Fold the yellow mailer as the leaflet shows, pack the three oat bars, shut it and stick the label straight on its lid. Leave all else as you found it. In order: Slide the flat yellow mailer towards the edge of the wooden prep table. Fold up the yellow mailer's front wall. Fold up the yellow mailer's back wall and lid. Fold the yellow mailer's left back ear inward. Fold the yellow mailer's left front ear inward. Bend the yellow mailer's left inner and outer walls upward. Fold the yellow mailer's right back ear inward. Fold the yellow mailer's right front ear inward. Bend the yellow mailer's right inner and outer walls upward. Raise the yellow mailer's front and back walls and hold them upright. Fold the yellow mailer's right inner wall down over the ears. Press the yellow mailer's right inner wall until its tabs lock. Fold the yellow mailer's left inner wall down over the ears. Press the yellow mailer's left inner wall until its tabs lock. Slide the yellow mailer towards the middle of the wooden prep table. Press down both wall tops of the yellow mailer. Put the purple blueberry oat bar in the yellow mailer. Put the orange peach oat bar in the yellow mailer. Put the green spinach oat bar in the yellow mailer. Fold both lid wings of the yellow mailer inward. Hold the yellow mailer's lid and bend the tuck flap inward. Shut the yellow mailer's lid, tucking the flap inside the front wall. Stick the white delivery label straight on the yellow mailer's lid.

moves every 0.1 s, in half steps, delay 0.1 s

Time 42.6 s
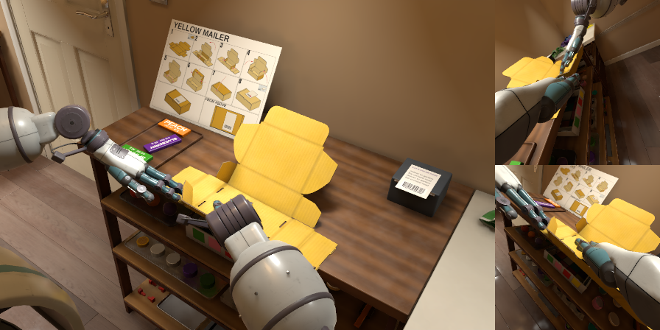C537 R492701439485598510526495596034t573628591i537677619m506689626e544663305 L436696478511599497403511522035t573372592i537323619m507312627e303655445

Lm498498497
Rm497484516 Lm499498498
Lm500499500
hold
Rm498484515 Lm501499499
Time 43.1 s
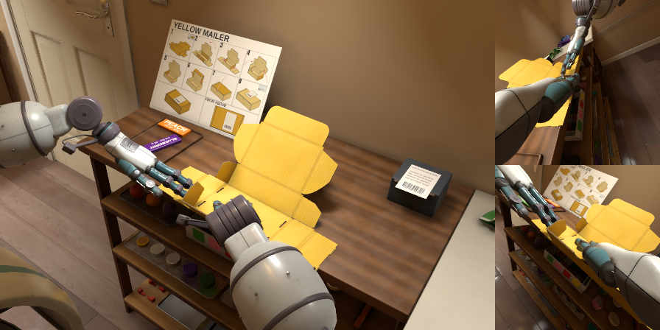C537 R492701439485598510526494596034t573628591i537677619m506689627e544663305 L438694478509600498403510524035t573372592i537323620m505310626e306656446

Rm498485514 L504504503
Lm501500499
L504504503m501499498
L502504502500502500500m501500499
hold
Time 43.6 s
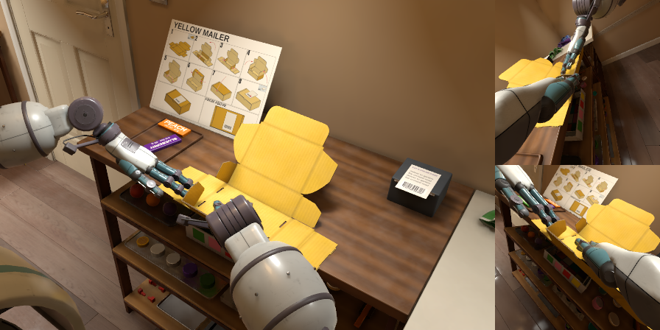C537 R492701439485598510526494596034t573628591i537677619m506689627e544663304 L438695479510599498403510524036t573372592i537323620m506310625e306656446

Rm497486513 Lm500500501
Lm500499500
L512500502500502502500m500500501
L536498504499510508500
L556500505498516514500e581508537
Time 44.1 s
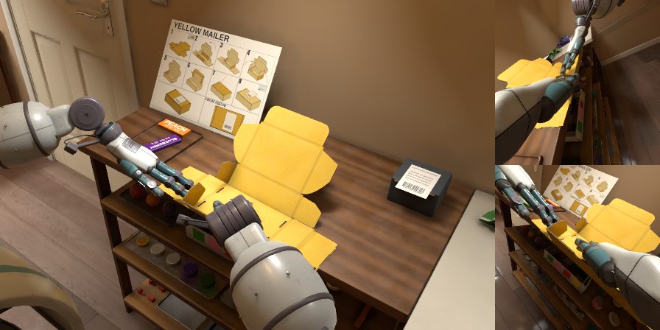C537 R492701439485598510526495596034t573628591i537677619m506689626e544663305 L441695479508600497404508527035t573372592i537323620m506310626e311657448

L562510504497516516500e591508537
L551516496495514515500i501499499e581508527
L529518486495512515500
Rm497487513 L511514482498508512500
L504510486499504506500i501500500
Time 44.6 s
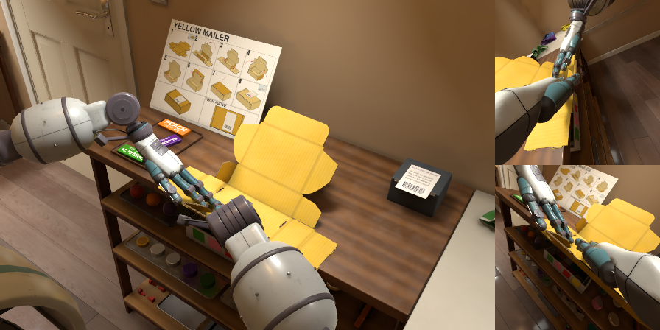C537 R492701439485598510526494596034t573628591i537677619m506689626e544663305 L450697477495600493408498538037t574373592i537322619m506310626e327659454

L503506494499502504500
hold
Rm499486513 L497500504502498500500t498499500i502501501
L483492516505494497500
L469484527507492493500
